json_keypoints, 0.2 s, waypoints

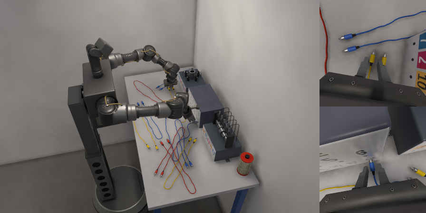R 660 -86 59, 47 -2 -88, -4 -100 0, 26. L 598 390 40, 2 45 -89, 100 -5 0, 26. Base. Camera 145 -1315 1413, 15 73 -67, 97 -24 -4
{"right": {"points": [603.4, -83.6, 164.7, 660.4, -62.9, 58.7, 658.7, -108.6, 58.7]}, "left": {"points": [595.7, 335.7, 147.0, 621.1, 389.1, 40.0, 575.1, 391.5, 40.2]}, "base": [0.0, 0.0, 0.000]}

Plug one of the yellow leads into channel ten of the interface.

{"right": {"points": [589.1, -85.3, 183.5, 646.6, -66.1, 77.5, 643.7, -111.7, 77.5]}, "left": {"points": [594.2, 344.9, 129.7, 620.1, 398.1, 22.8, 574.2, 400.8, 22.9]}, "base": [-0.1, 0.0, 0.000]}
